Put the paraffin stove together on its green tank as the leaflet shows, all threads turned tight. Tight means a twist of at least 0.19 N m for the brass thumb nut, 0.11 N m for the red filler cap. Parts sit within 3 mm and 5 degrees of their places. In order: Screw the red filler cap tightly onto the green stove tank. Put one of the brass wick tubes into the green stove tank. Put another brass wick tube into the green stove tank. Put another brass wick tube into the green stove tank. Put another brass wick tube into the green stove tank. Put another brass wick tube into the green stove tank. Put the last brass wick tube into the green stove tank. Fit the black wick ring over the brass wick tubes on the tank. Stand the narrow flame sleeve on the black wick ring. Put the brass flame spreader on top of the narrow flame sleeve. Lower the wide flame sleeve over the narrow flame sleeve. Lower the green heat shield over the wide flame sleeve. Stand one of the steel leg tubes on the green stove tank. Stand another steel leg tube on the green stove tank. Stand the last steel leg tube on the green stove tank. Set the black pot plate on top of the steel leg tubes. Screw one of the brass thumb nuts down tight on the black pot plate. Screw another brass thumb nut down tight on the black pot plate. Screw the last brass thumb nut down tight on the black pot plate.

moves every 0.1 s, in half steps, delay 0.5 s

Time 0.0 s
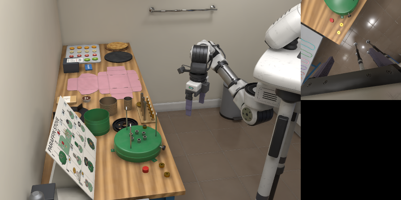C529 R547671533499600500553500585110e571641616

hold
B501499501
B502496504
B504492508
B506487513
B509483517
B511479521
B513476524
B514472528
B516469532
B518466535
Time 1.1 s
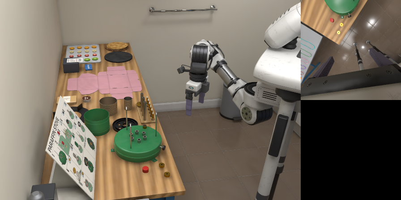C529 R547671533499600500551500586110e569641617

B520463538
B522460540
B523458543
B524456544
B524455546
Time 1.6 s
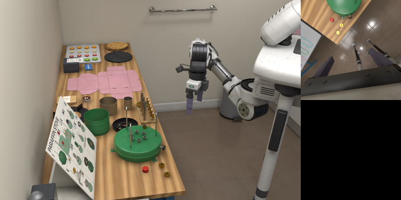C529 R547671537499600500542500591110e559641624

B525454547
B526454548
B526453548
B526453548
B526453548
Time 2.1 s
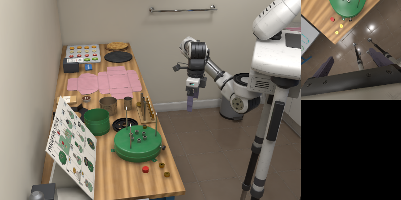C529 R546671543499600500528500596110e545641631

B525454547
B524455546
B524457544
B523459542
B521461540
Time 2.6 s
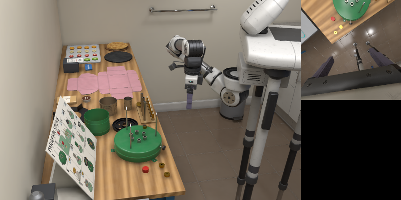C529 R543671550499600500512500599110e528641636

B519464538
B518466535
B516469531
B515473527
B512477523
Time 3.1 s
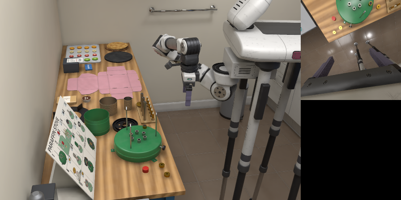C529 R540671555500600500497500600110e512641638

B510480520
B508484516
B506488512
B504493507
hold
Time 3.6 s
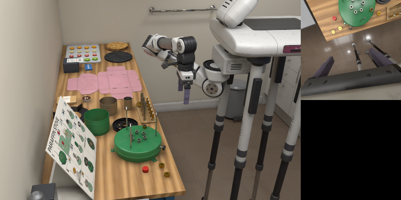C529 R537671559500600499485500599110e501641637

hold
hold
R489516491500500498460
R476536483502500496460
R458560469501500494460
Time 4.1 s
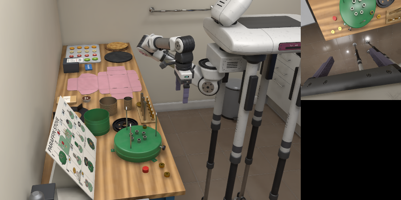C529 R536671560500600499481500598110e497641637

R449574459501500492500
R445582456501500492460
R443582456501500492460
R443582456501500492473
R443584456501500492500
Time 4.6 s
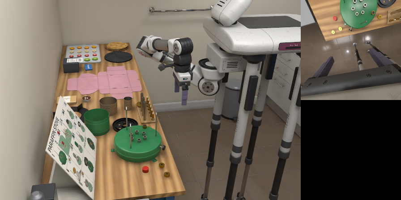C529 R533675558502600500481500598108e495646636

R443586456501500494500
R445586458501500494500
R447588460501500492500
R449590461501500492500
R452594463501500494500
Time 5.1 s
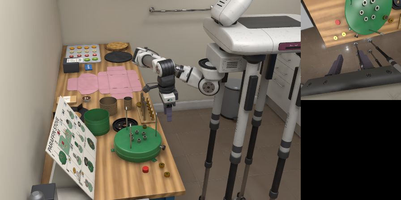C529 R521693548509600501481500598045e490657632

R458596467500500496500
R465598474500500496500
R473594479500500496500
R483580488
R493560493
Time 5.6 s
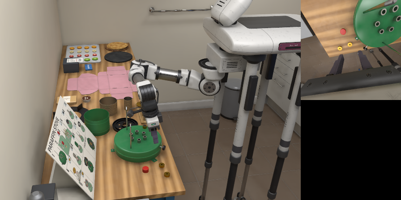C529 R506717536517599503481500598045e486673623

R498532498
hold
R498500500
hold
hold
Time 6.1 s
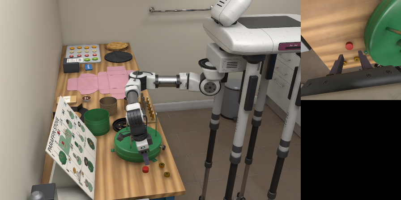C529 R498740531520598504481500598045e485684620

hold
hold
hold
hold
hold
